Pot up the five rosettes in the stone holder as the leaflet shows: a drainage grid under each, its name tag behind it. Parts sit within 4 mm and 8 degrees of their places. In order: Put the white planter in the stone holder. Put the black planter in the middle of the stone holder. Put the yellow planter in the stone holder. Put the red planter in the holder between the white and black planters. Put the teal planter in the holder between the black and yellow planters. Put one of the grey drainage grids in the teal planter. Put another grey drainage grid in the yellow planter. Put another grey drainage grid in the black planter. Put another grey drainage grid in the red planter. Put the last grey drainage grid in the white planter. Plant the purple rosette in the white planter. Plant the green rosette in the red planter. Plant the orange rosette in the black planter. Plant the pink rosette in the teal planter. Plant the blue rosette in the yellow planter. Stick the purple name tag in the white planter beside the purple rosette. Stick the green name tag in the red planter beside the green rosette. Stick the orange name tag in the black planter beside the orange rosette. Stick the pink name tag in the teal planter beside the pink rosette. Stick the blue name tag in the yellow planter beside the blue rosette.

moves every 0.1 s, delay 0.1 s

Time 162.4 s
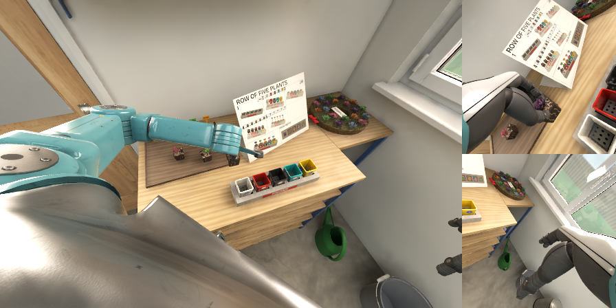C552 R607590266500600500577500564096t515488623i521606624m504606625e613581193 L505622341500600501495501400015t515471624i521438625m504445625e434574330 E532552

L525508461e538518495
L517513474499499500500
L507516488
L501513496
L501507499500500500500
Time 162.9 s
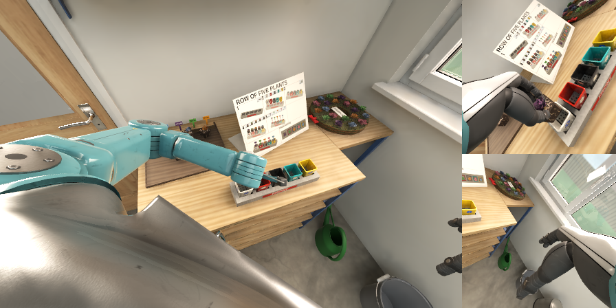C552 R607590266500600500577500564096t515488623i521606624m504606625e613581193 L514628327500600500498500400015t515471624i521438625m504445625e445581327 E532552

hold
hold
hold
hold
L499507499501500501500
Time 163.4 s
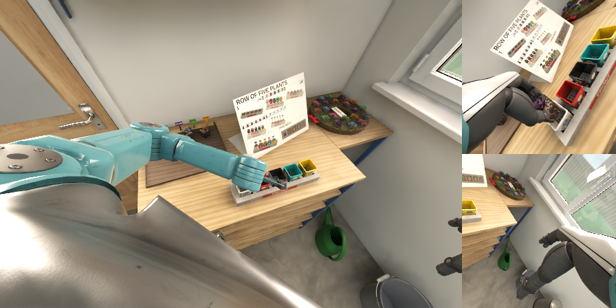C552 R607590266500600500577500564096t515488623i521606624m504606625e613581193 L514629327500600501498501400015t515471624i521438625m504445625e445582327 E532552

L499515498502499502500
L499519498502499502500
L499519499
L499518499
L500516499
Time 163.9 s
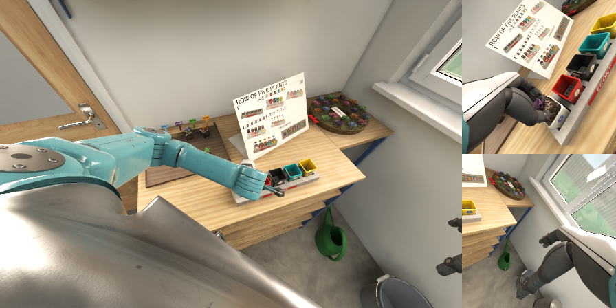C552 R607590266500600500577500564096t515488623i521606624m504606625e613581193 L514638327497600503499503400015t515471624i521438625m504445625e446585324 E532552

L500511500e501501499
L500508500
hold
L500501500
hold
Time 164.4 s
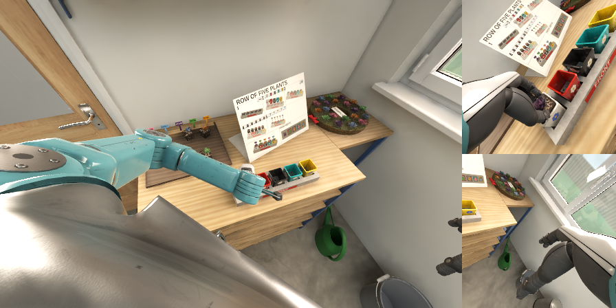C552 R607590266500600500577500564096t515488623i521606624m504606625e613581193 L514642327498600503498503400015t515471624i521438625m504445625e446586324 E532552

hold
Lt500495499i500504499m500502499
Lt500499500i500501500m500501500
Lt500501500i500499500m500499500
Lt500502500i500498500m500498500
Lt500502500i500498500m500497500
Lt500503500i500497500m500497500
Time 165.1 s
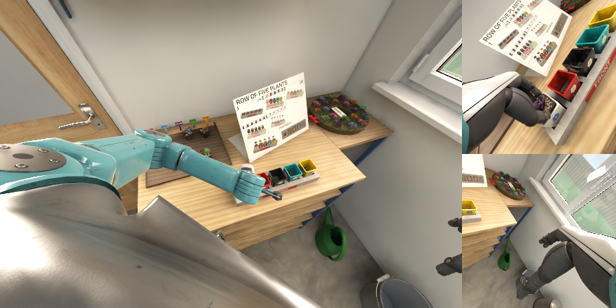C552 R607590266500600500577500564096t515488623i521606624m504606625e613581193 L514642327498600503498503400018t515473624i522436625m504444625e446586324 E532552

Lt500510500i500491500m500487500
Lt500515500i500487500m500479500
Lt500511500i500490500
Lt500503500i500497500m500492500
Lt500497500
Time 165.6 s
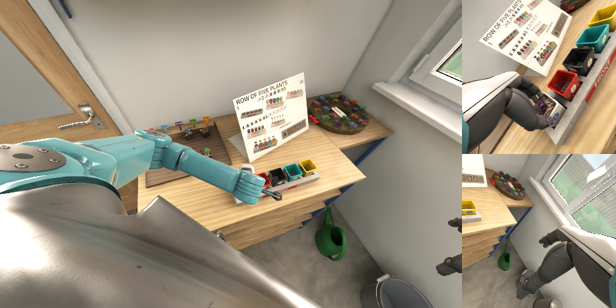C552 R607590266500600500577500564096t515488623i521606624m504606625e613581193 L514642327498600503498503400049t515486624i522423625m504423625e446586324 E532552

Lm500501500
L500493500
L500479500
L495469506
L486466516500501500500
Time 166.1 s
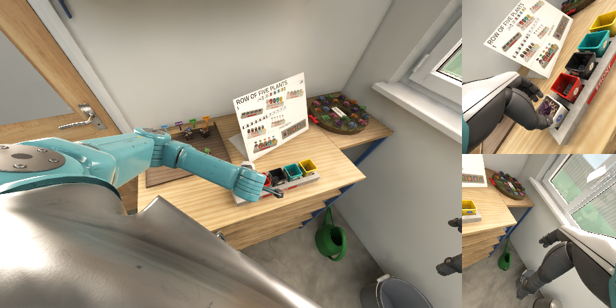C552 R607590266500600500577500564096t515488623i521606624m504606625e613581193 L513634328498600503498503400044t515483624i522424625m504423625e445584326 E532552

L476473526500502500500e469475513
L469485534499502500500e459472510
L465494538499502500500
L464498539499502499500
L464500539499502499500
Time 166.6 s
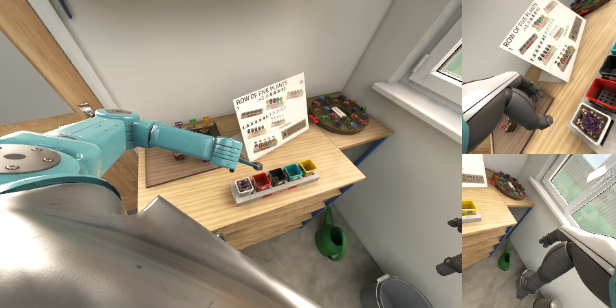C552 R607591266500600500577500564096t515488623i521606624m504606625e613581193 L497626345499600502495502400044t515483624i522424625m504423625e424570329 E532552

L463500539499503499500
L463500539
L464500540500502500500
L466506538500502500500
L468514535500502499500e484486494
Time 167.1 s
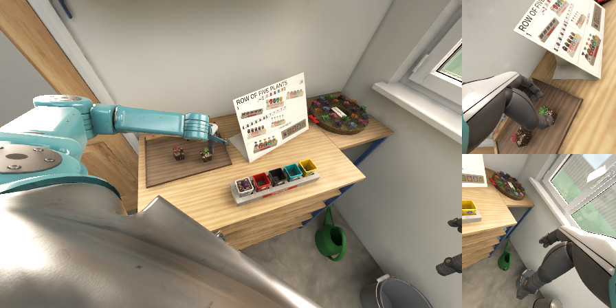C552 R607591266500600500577500564096t515488623i521606624m504606625e613581193 L478627366499600500490500400044t515483624i522424625m504423625e407559324 E532552

L476520526
L488522513500501500500
L497519502
L500511499
L501504500
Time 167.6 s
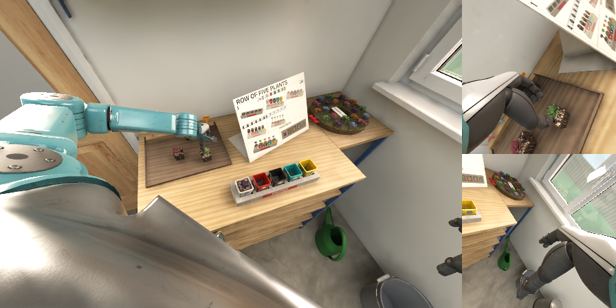C552 R607590266500600500577500564096t515488623i521606624m504606625e613581194 L471636373499600500488500401044t515483624i522424625m504423625e405559323 E532552

hold
hold
hold
L500509499500500499500
L501518499
L501522500
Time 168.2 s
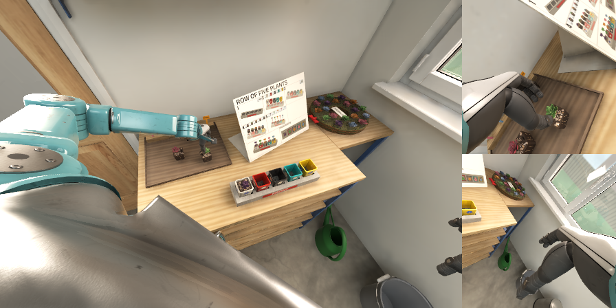C552 R607590266500600500577500564096t515488623i521606624m504606625e613581194 L472639372500600500488500401044t515483624i522424625m504423625e407561323 E532552

L501520500
L501516500
L500511500
L500506500
L500502500
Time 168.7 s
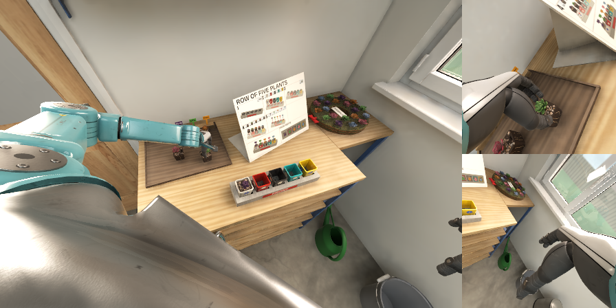C552 R607590266500600500577500564096t515488623i521606624m504606625e613581194 L472648372500600500488500401044t515483624i522424625m504423625e409565323 E532552

hold
hold
Lt500496500i499505500m500505500
L500500500
Lt500496500i500505500m500505500
Lt500496500i500505500m500504500
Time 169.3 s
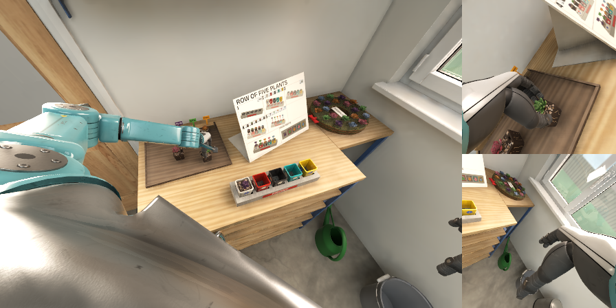C552 R607590266500600500577500564096t515488623i521606624m504606625e613581194 L472648373500600500488500401036t515479624i521429625m504428625e409565323 E532552

Li500505500m500504500
Lt500497500i500505500m500504500
Lt500496500i500505500m500504500
Li500505500m500504500
Lt500496500i500505500m500504500
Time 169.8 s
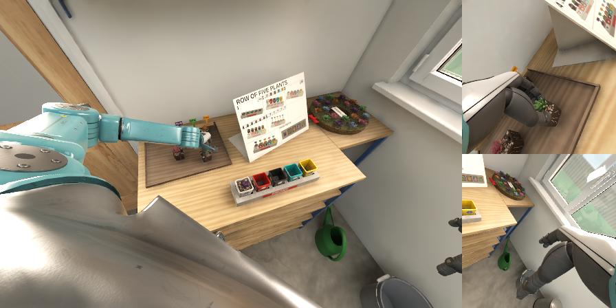C552 R607590266500600500577500564096t515488623i521606624m504606625e613581194 L472648372500600500488500401024t515474624i521437625m504434625e409565323 E532552

Lt500496500i500505500m500504500
Lt500496500i500505500m500505500
Lt500501500i500502500m500505500
Lt500497499i500502499m500500499
Lt500492498i500504498m500500499
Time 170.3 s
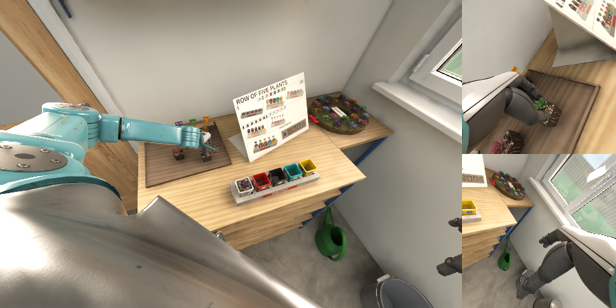C552 R607590266500600500577500564096t515488623i521606624m504606625e613581194 L472648373500600500488500401019t515474625i521441626m504439625e409565323 E532552

Lt501487497i500506498m500501499
hold
Li499505498m500504498
Li499506498m500505498
hold
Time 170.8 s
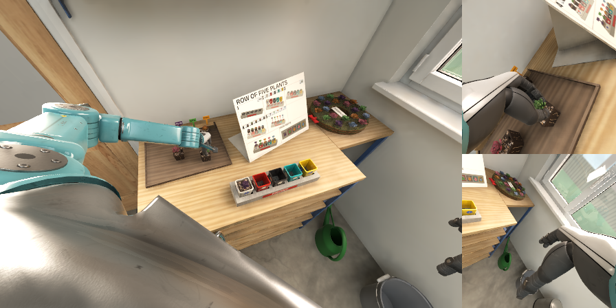C552 R607590266500600500577500564096t515488623i521606624m504606625e613581194 L472648372500600500488500401013t516468624i521443624m504439625e409565323 E532552

Lt500494499i500504499m501503499
Lt500496499i500503499
L500493500
L500482500t500495499
L500470500500503500500i500502500
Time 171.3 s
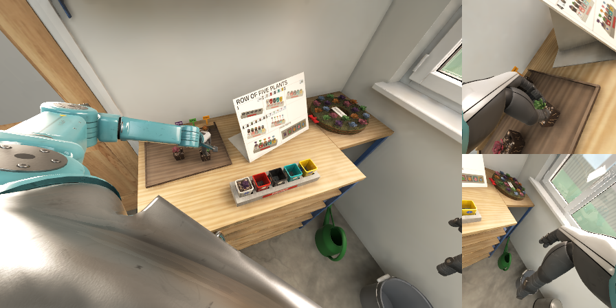C552 R607590266500600500577500564096t515488623i521606624m504606625e613581193 L472645372500600500488500401013t515469624i521444624m505439625e408564323 E532552

L501461499500510500500
L504458497500516500500t500493498
L510462493500518500500t501492498i500503499
L516470489499519500500t501491498i500504499m500503499
L522479485499519500500
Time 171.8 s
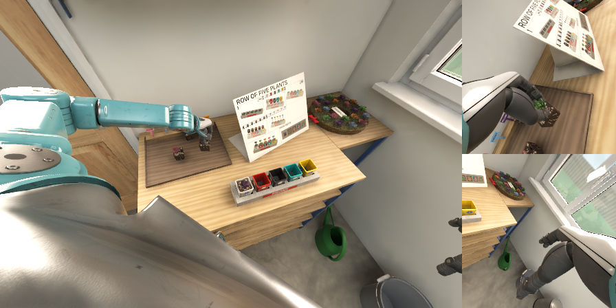C552 R607590266500600500577500564096t515488623i521606624m504606625e613581194 L476625370500600500462500407013t516469624i521444625m505439625e401554322 E532552

L525487483500519500500
L526494481500519500500e506499505
L527498481500519500500e507500506
L526500482500519500500
L525501482499519500500
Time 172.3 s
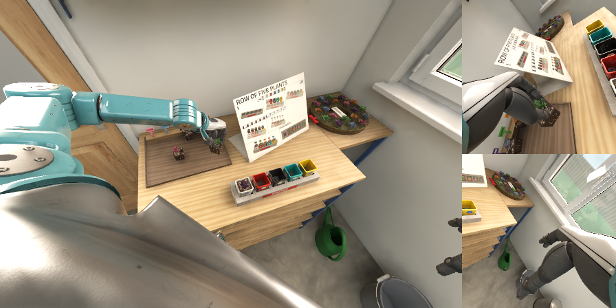C552 R607591266500600500577500564096t515488623i521606624m504606625e613581193 L490622360500600500433500426012t516469624i521444625m504439625e405554325 E532552

L525500482499519499500
L525500482500519499500
L525500482500519500500
L526499482500519500500
L527499482500519500500
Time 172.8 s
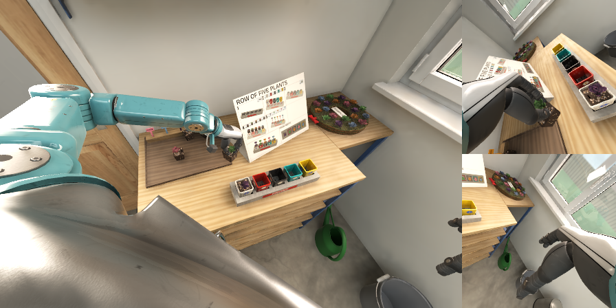C552 R607590266500600500577500564096t515488623i521606624m504606625e613581193 L503622350500600500411500454012t516469624i521444625m504439625e412557328 E532552

L526500481500519500500
L526500481500519500500
L527500481499519500500e523500511
L529500480499519499500
L531501478500519499500
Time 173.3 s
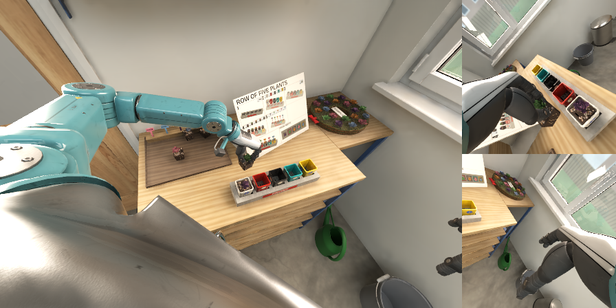C552 R607590266500600500577500564096t515488623i521606624m504606625e613581193 L518622340500600499401500488012t516469624i521444625m504439625e424558334 E532552

L533503476500519500500
L528508480500515500500
L517516488500509500500
L508516494500505500500
L503510498
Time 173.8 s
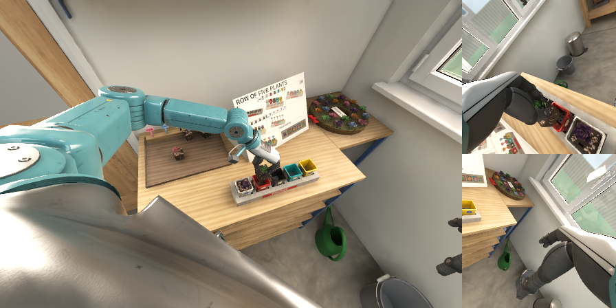C552 R607590266500600500577500564096t515488623i521606624m504606625e613581193 L530628331500600499401500512012t516469624i521444625m504439625e436563336 E532552

L501504499
hold
hold
hold
L499507500501499499500
L499515499501498498500
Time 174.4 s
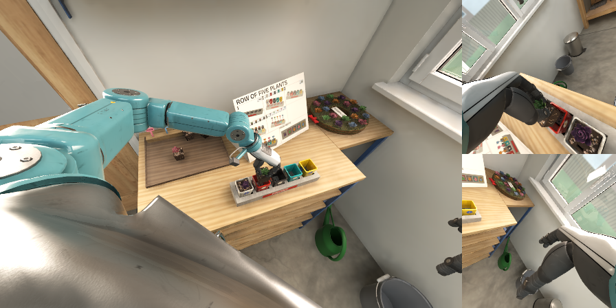C552 R607590266500600500577500564096t515488623i521606624m504606625e613581193 L530629331500600500401500512012t516469624i521444625m504439625e436564335 E532552

L499519499
L500519499501499499500
L500518500
L500516500
L500511500
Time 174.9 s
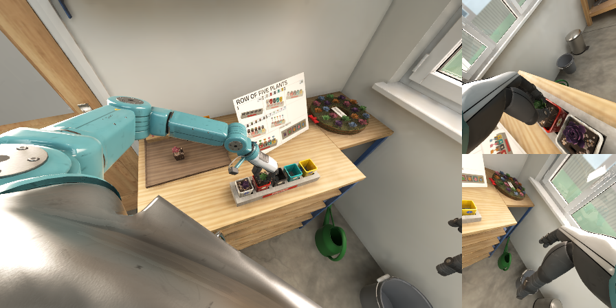C552 R607590266500600500577500564096t515488623i521606624m504606625e613581193 L530639331502600501401502510012t516469624i521444625m504439625e437569333 E532552

L500508500
hold
hold
L500500500
hold
Lt501494498i499503499
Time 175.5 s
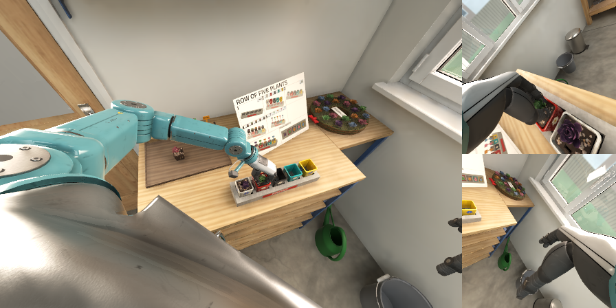C552 R607590266500600500577500564096t515488623i521606624m504606625e613581193 L530642331502600501401502510012t516469624i521444625m504439625e438570333 E532552

Lt500498500i500501500m500501500
Lt500501500i500499500m500499500
Lt500501500i500498500m500498500
Lt500501500i500498500m500497500
Lt500502500i500497500m500497500
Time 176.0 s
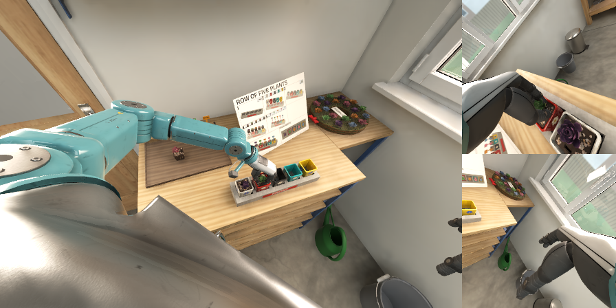C552 R607590266500600500577500564096t515488623i521606624m504606625e613581193 L530642331502600501401502510016t516471624i521442625m504437625e438570333 E532552

Lt500506500i500492500m500494500
Lt500513500i500483500m500489500
Lt499517499i500484500m500487500
Lt499517499i500486500m500492500
Lt500513499i500494500m500498500
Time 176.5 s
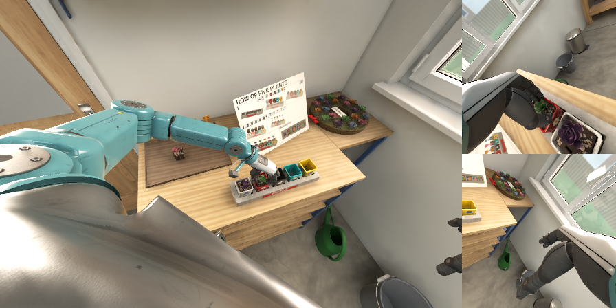C552 R607590266500600500577500564096t515488623i521606624m504606625e613581193 L530642331502600501401502510048t515486624i521424625m504423625e437570333 E532552

Lt500499500i500499500
Lt500494501i500502500
Lt500493501
hold
hold
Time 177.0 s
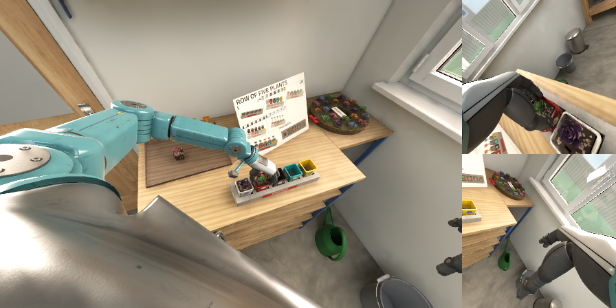C552 R607590266500600500577500564096t515488623i521606624m504606625e613581193 L530642331502600501401502510046t515484624i521424625m504424625e437570333 E532552

L500498500
L500485500500499500500t500496500i500503500m500502500
L498471502500498500500t500499500i500500501m499500500
L487465510500495501500i500499500m500499500e482479505
L474468520499490501500m500499500e471477502
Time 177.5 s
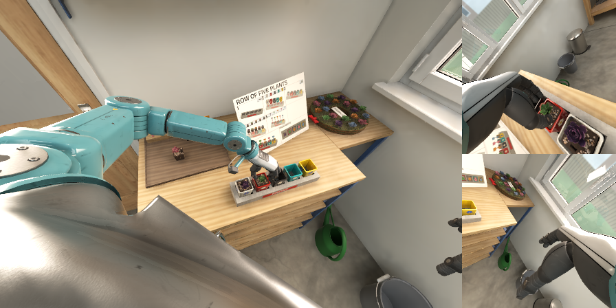C552 R607590266500600500577500564096t515488623i521606624m504606625e613581193 L528632333502600501400502506043t515482624i521424626m504424625e433565334 E532552

L463480528499487500500t500501500e464481496
L458492532500487500500
L456498534500486500500
L456500535499485501500
L458500537499484501500
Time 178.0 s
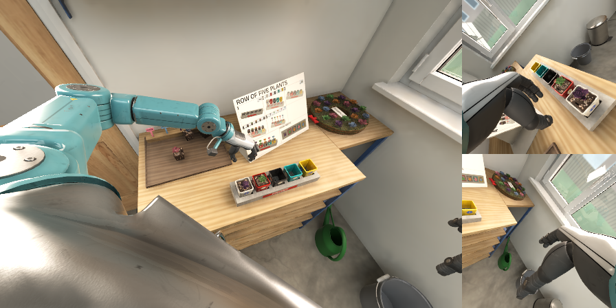C552 R607590266500600500577500564096t515488623i521606624m504606625e613581193 L506626350501600501402501480044t515483624i521423625m504424625e415557330 E532552

L460500539500484501500
L462501541500483500500
L464501543500483500500
L466500545500483501500
L469500547500484501500
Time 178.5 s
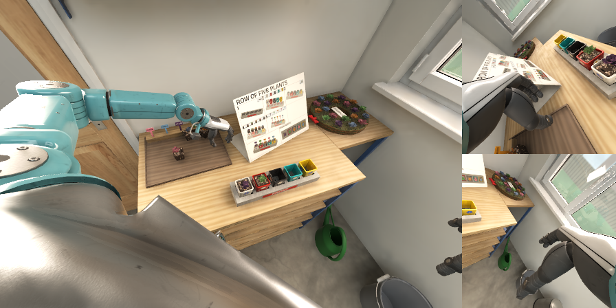C552 R607590266500600500577500564096t515488623i521606624m504606625e613581193 L486626372501600500413501451044t515483624i521423625m504424625e407553326 E532552

L472500549500484500500e504496504
L474500550501484500500e509499507
L476499551501485501500
L477501550500486501500
L478508549500486500500
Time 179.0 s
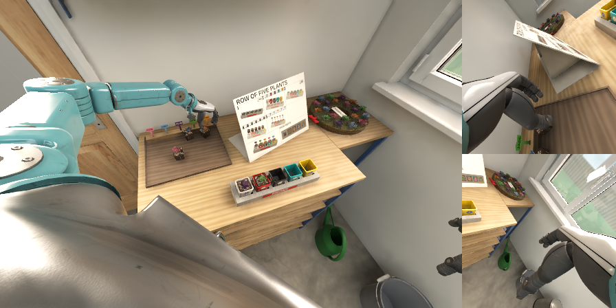C552 R607590266500600500577500564096t515488623i521606624m504606625e613581194 L472626398500600500430500429044t515483624i521423625m504424625e412554329 E532552

L480516544501488500500
L488522527501492501500
L496524510501495501500
L499517502
L500509500
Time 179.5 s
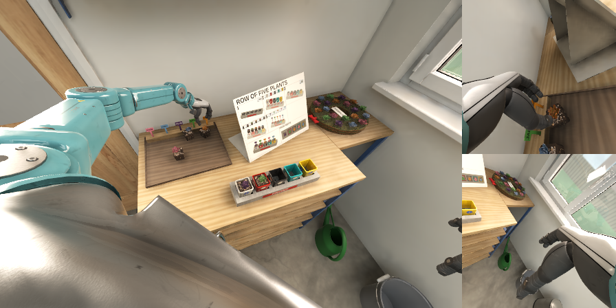C552 R607590266500600500577500564096t515488623i521606624m504606625e613581194 L466636411500600500440500420044t515483624i521423625m504424625e422561332 E532552

L501503500500500500500
hold
L500500500
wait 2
L501509500
L501518500500499500500
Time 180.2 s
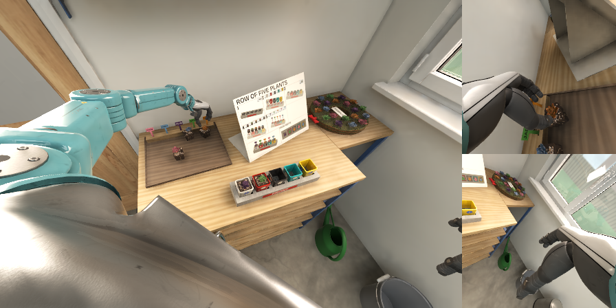C552 R607590266500600500577500564096t515488623i521606624m504606625e613581194 L466637411500600500440500420044t515483624i521423625m504424625e424562332 E532552

L501522500
L500521500
L500517500
L500512500
L500506500
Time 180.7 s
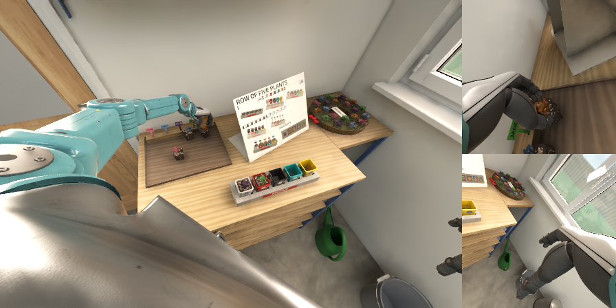C552 R607590266500600500577500564096t515488623i521606624m504606625e613581194 L467647411500600500441500419044t515483624i521423625m504424625e430568332 E532552

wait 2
Lt500497500i500502500m500502500
Lt500495500i500504500m500505500
Li500504500
Lt500496500i500504500m500505500
Lt500497500i500504500m500505500
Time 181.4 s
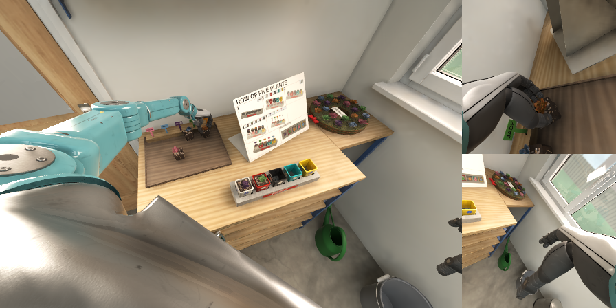C552 R607590266500600500577500564096t515488623i521606624m504606625e613581194 L467648411500600500441500419036t515478624i521427625m504428625e430569332 E532552

Lt500497500i500504500m500505500
Lt500496500i500504500m500505500
Lt500496500i500504500m500505500
Lt500496500i500504500m500505500
Lt500501500i500504500m500505500
